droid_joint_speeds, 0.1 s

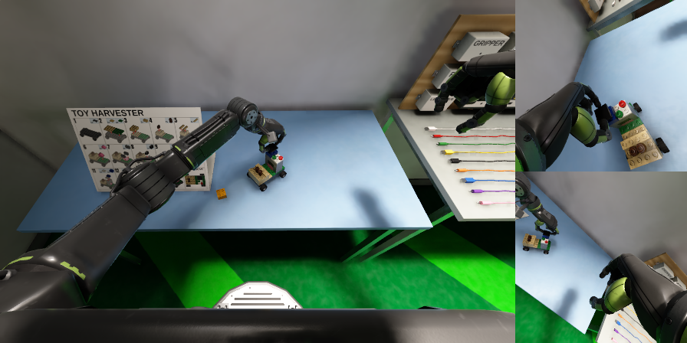R joints 66 82 -31 119 88 -89 25, 402 -360 1173, -1 0 -100, 99 17 -1, 27, tips 15 17 124, 15 76 125, 6 43 74, -10 41 66, -21 39 60. L joints 57 5 -57 60 53 -59 -10, 593 -51 877, 0 0 -100, -62 78 0, 16, tips 18 -25 107, 17 -67 108, 7 -45 63, -10 -42 56, -22 -42 50. Torso joints 460. Base. Head 0 54. Camera 96 -3 1419, 59 0 -81, 0 -100 0

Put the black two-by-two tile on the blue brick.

[0.00, 0.00, 0.00, 0.00, 0.00, 0.00, 0.00, 0.71, 0.000, 0.000, 0.000, 0.000, 0.000, 0.000, 0.000, 0.000, 0.000, 0.000, 0.000, 0.000, 0.000, 0.000, 0.000, -0.01, 0.00, 0.03, -0.01, 0.06, -0.01, -0.03, 0.99, 0.000, 0.000, 0.000, 0.000, 0.000, 0.000, 0.000, 0.000, 0.000, 0.000, 0.000, 0.000, 0.000, 0.000, 0.000, 0.000, 0.000, 0.000, 0.00, 0.00, 0.00]
